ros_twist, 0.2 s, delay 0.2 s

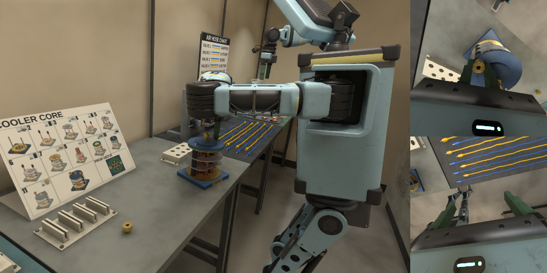R 339 -369 405, 0 0 -100, 0 -100 0, 110. L 396 76 178, 0 0 -100, -33 94 0, 25. Base. Camera 26 965 493, 41 -86 -32, -89 -45 9

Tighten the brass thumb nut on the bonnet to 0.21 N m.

right_twist: {linear: {x: 0.000, y: 0.000, z: 0.000}, angular: {x: 0.00, y: 0.00, z: 0.00}}
right_gripper: {position: 0.110}
left_twist: {linear: {x: 0.000, y: 0.000, z: 0.000}, angular: {x: 0.00, y: 0.00, z: -0.53}}
left_gripper: {position: 0.014}
cmd_vel: {linear: {x: 0.000, y: 0.000}, angular: {z: 0.00}}
